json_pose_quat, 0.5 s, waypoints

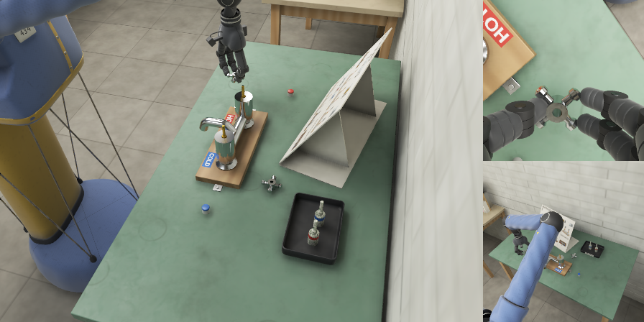R 701 147 108, 1 1 -100, -66 75 0, 31, tips 0 -27 176, 15 26 178, -15 26 177. Base. Camera 977 -978 894, -16 68 -72, 98 20 -3
{"arm": {"position": [0.701, 0.147, 0.108], "rotation": [0.005, -0.352, 0.936, 0.004], "gripper": 0.031, "thumb": [0.000, -0.027, 0.176], "index": [0.015, 0.026, 0.178], "middle": [-0.015, 0.026, 0.177]}, "base": [0.000, 0.000, 0.000]}

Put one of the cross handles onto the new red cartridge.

{"arm": {"position": [0.752, 0.018, 0.205], "rotation": [0.004, -0.338, 0.941, 0.000], "gripper": 0.016, "thumb": [0.000, -0.020, 0.173], "index": [0.015, 0.019, 0.176], "middle": [-0.015, 0.020, 0.176]}}
